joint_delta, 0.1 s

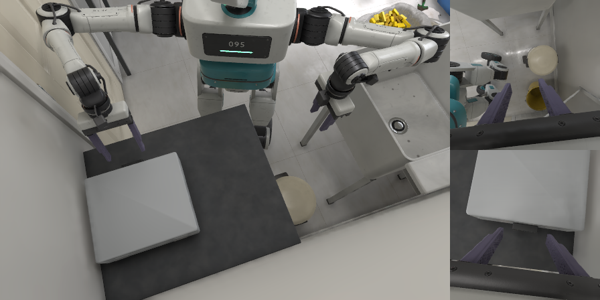R joints 128 72 -111 113 -80 81 17, 466 -322 107, 32 13 -94, 39 -92 1, 95. L joints 118 73 -91 133 -67 103 -5, 298 283 94, 0 0 -100, 92 39 0, 60. Torso joints 264. Base. Camera 751 29 921, -36 -5 -93, -8 100 -2

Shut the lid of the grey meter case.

R546511522496535562494500 B500500500
